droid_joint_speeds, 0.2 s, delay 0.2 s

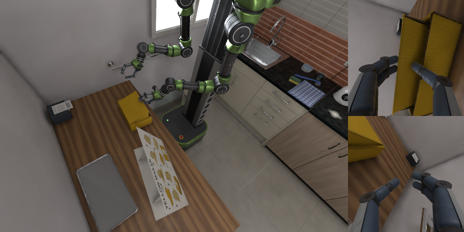R joints 20 -17 120 32 -81 -6, 516 -256 1011, 93 10 -34, 35 -47 81, 26, tips 0 -22 145, 12 21 146, -12 21 147. L joints -34 -12 105 -7 -58 22, 517 -16 952, 92 -29 -25, -27 -2 -96, 27, tips 0 21 144, 12 -23 147, -12 -24 147. Torso joints 732. Base. Camera 843 658 1834, -41 -41 -81, -80 59 11

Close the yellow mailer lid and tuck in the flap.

[0.00, 0.00, 0.00, 0.00, 0.00, 0.00, 0.80, 0.000, 0.000, 0.000, 0.000, 0.000, 0.000, 0.000, 0.000, 0.000, 0.26, 0.50, -0.04, 0.56, -1.56, -0.14, 0.66, 0.000, 0.017, 0.002, 0.000, -0.012, -0.001, 0.000, -0.012, 0.000, 0.000, 0.000, 0.000, 0.00]
